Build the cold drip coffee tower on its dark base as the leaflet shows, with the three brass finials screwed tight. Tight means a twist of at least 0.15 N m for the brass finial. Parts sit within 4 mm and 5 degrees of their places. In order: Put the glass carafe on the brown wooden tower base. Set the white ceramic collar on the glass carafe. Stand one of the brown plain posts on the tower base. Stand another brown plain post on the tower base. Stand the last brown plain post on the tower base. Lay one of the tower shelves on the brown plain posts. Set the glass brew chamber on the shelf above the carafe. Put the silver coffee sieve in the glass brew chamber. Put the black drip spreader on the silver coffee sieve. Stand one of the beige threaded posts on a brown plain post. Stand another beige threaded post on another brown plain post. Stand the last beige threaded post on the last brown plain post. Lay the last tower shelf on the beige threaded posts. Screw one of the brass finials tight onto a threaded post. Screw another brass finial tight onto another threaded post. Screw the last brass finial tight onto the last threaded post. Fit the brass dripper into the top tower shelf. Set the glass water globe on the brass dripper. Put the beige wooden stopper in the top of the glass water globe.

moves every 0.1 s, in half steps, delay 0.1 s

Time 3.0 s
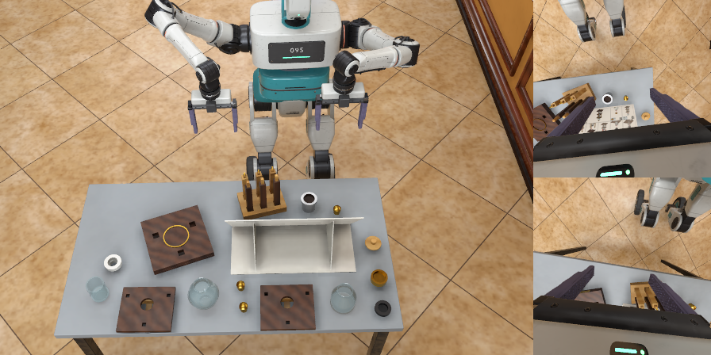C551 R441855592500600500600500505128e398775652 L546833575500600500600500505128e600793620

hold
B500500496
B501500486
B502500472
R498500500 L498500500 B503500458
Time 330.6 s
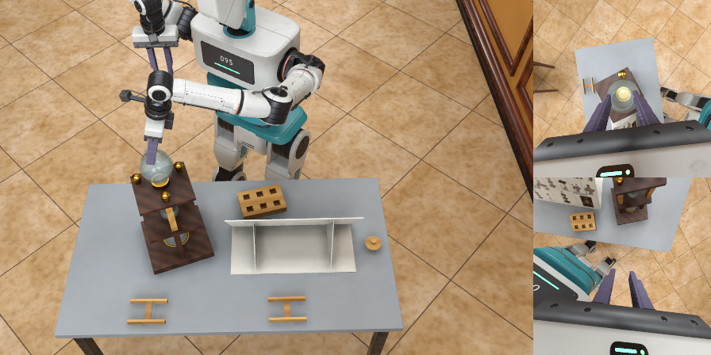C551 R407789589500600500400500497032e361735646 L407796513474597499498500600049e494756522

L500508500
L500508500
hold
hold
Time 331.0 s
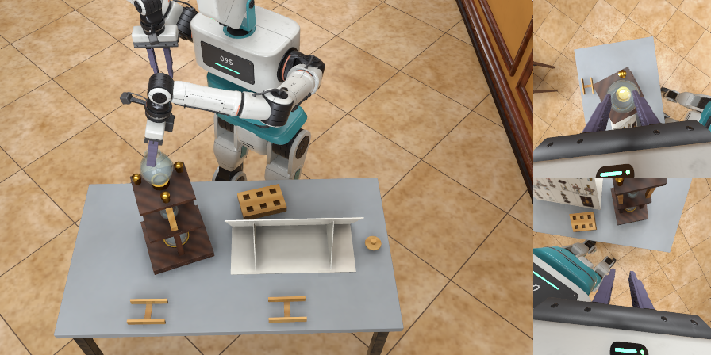C551 R407789589500600500400500497032e361735646 L406798513474597499498500600049e494757521

hold
L502502500
L502506500
L500508500
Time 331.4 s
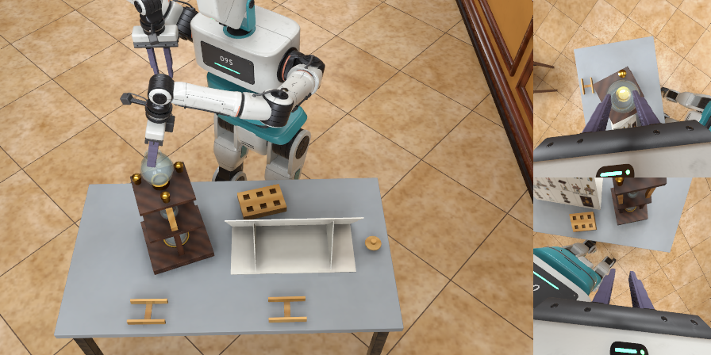C551 R407789589500600500400500497032e361735646 L407799513474597499498500600049e495758521

L500508500
L500506500
L500504500
hold
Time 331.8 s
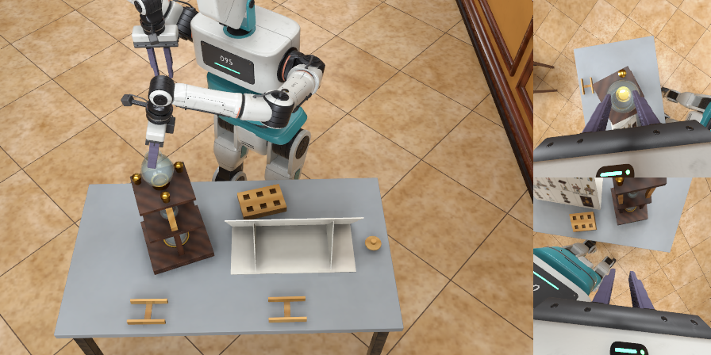C551 R407789589500600500400500497032e361735646 L407799513474597499498500600049e495758520

L500504500500500500500
hold
hold
L500500500
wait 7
L500500500500500500517
hold
hold
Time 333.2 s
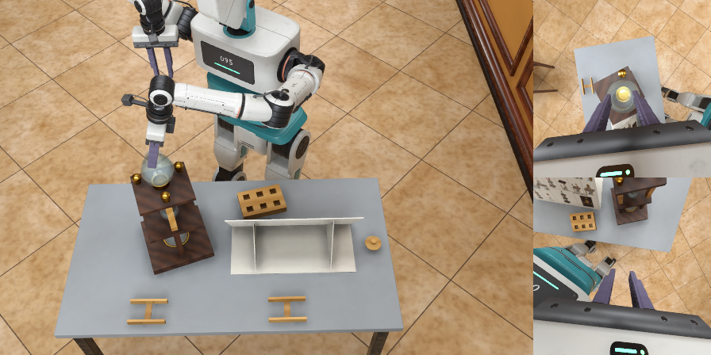C551 R407789589500600500400500497032e361735646 L407799513474597499498500600049e495758520

hold
hold
hold
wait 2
L500484500
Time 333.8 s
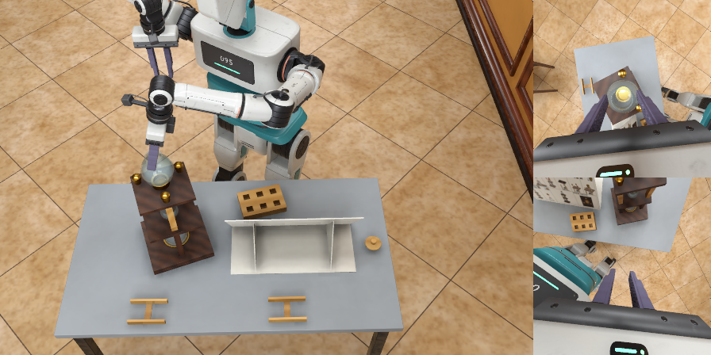C551 R407789589500600500400500497032e361735646 L407799513474597499498500600066e495758520

L502468500
L512466499
L526472496500500500479
L555474493
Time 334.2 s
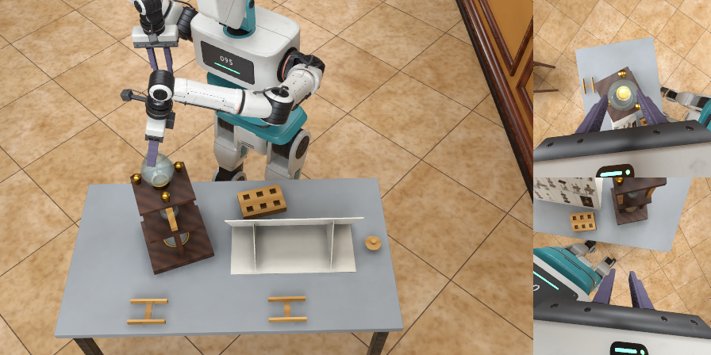C551 R407789589500600500400500497032e361735646 L409793513474597499498500600066e497755521

L583476489
L600482483500504500500
L604488479500506498500
L603500473502506498500
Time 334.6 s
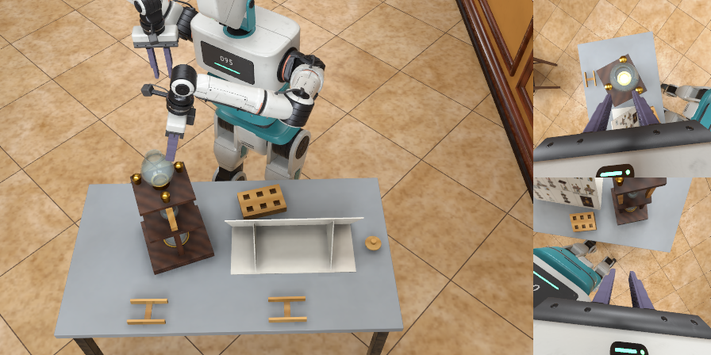C551 R407789589500600500400500497032e360735646 L427789509473596499499501600045e515756517

L601512469502508498500
L597524464502508498500
L594530460500508498500
L590540458500508498500
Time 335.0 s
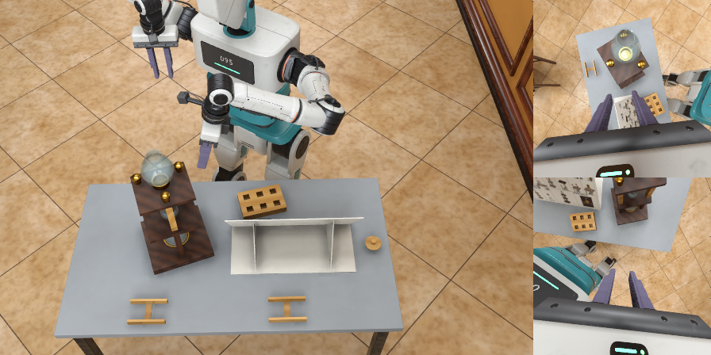C551 R407789589500600500400500497032e360735646 L447791503473596501504501600045e530761516

L584546457500506498500e570534508
L578554455500506498500e565534512
L576558453500508500500e559534513
L572562452500508500500e553534515
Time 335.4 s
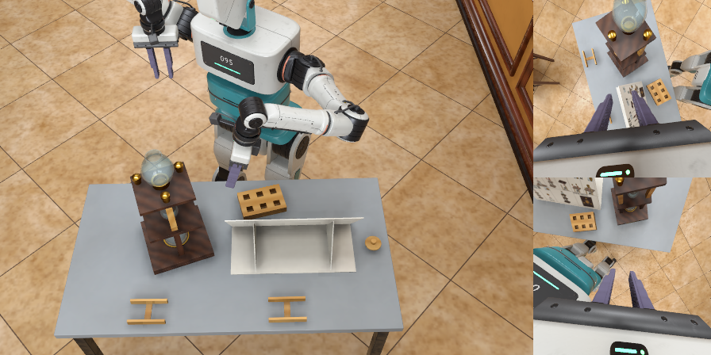C551 R407789589500600500400500497032e360735646 L468803492474596502510501599045e550771518

L570566452500508498500e543532514
L572566454500506498500e541532516
L574566456500506500500e542526520
L576566460500508500500
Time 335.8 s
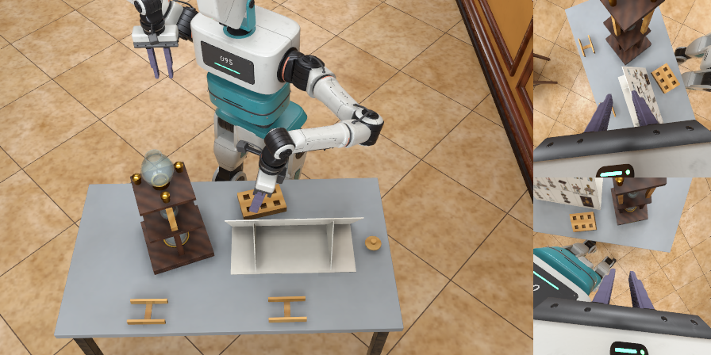C551 R407789589500600500400500497032e360735646 L484818482474597504516500599045e560778522

L577566465500508500500
L579564469498506500500
L583564473498506498500
L584562475500508498500
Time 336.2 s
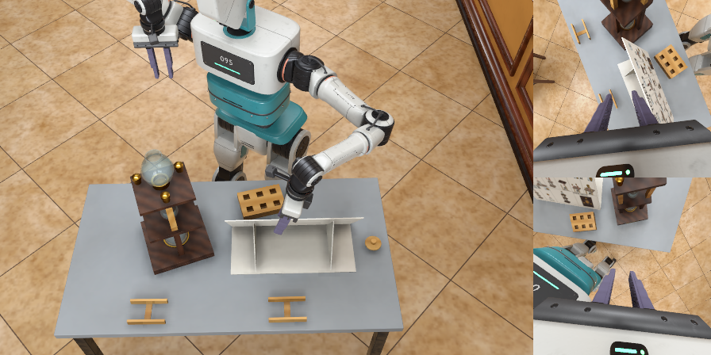C551 R407789589500600500400500497032e361735646 L502832474474596505522500598045e568783527

L586562479500508500500
L588560486500506500500
L589560490500506498500
L591558494498508498500
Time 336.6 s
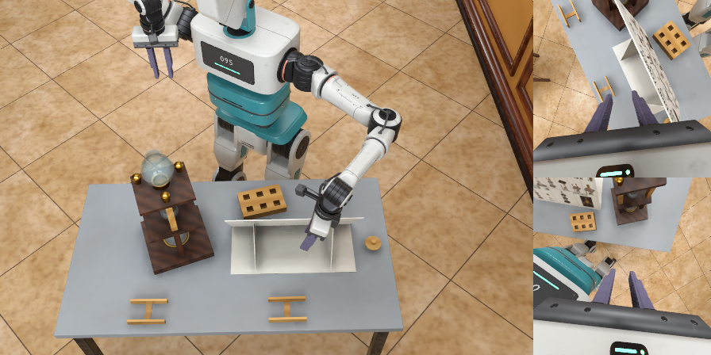C551 R407789589500600500400500497032e361735646 L522846471475596507528500596045e574786533

L591556498498508500500
L592554502500506500500
L594554506500506500500
L593554512500508500500
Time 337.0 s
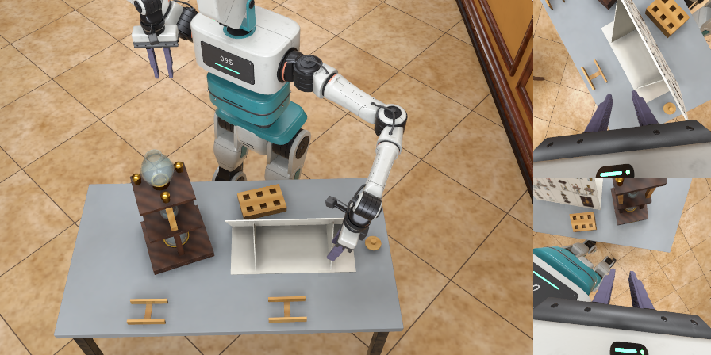C551 R407789589500600500400500497032e361735646 L542859470475596509533500594045e579788538

L591554516500508498500
L586554522500506498500
L580554529498506500500
L573556539498506500500
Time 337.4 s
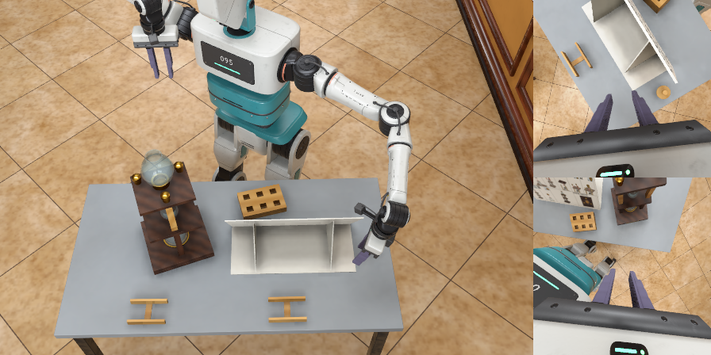C551 R407789589500600500400500497032e361735646 L562871475476596510538500592045e582788542

L566556546500506498500
L554554553500506498500
L541550560500506500500
L526544567500506500500
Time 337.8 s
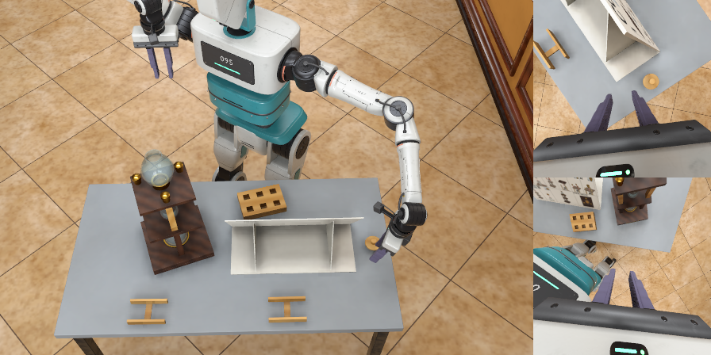C551 R407789589500600500400500497032e361735646 L574882484476597511542500591045e585788546

L514540569500506500500e525490538
L504538573500506500500e524490542
R500500500 L494532570500506500500
L491522555
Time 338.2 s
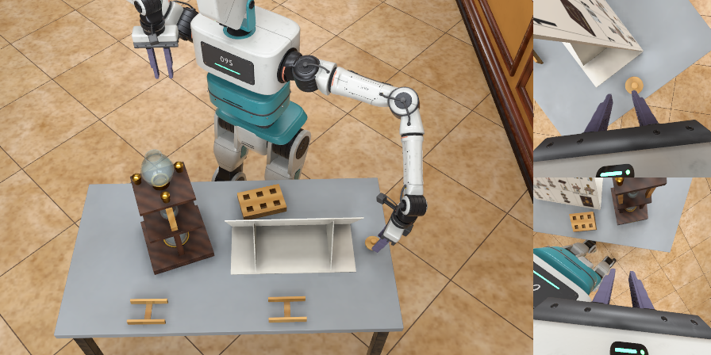C551 R407789589500600500400500497032e361735646 L578892500477597512547500588045e590785555

L493514538
L496506518
hold
hold
